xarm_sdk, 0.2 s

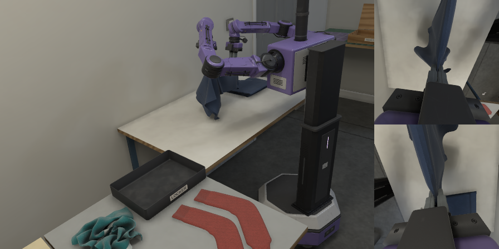R 436 141 281, -4 19 -98, 98 20 0, 9. L 395 347 341, 1 -8 -100, -98 -20 0, 5. Base. Camera -1062 1425 900, 76 -46 -46, -56 -82 -10
right.set_servo_cartesian([435.7, 140.8, 280.9, 179.9, -11.2, 101.4])
right.set_gripper_position(85)
left.set_servo_cartesian([394.6, 346.6, 341.5, 179.9, -4.6, -78.6])
left.set_gripper_position(48)
base.move(0.0, 0.0, 0.0)

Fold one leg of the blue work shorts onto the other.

right.set_servo_cartesian([435.8, 138.9, 274.2, 180.0, -20.3, 101.4])
right.set_gripper_position(45)
left.set_servo_cartesian([397.0, 332.4, 366.9, 180.0, -4.7, -78.6])
left.set_gripper_position(42)
base.move(0.1, 0.0, 0.0)
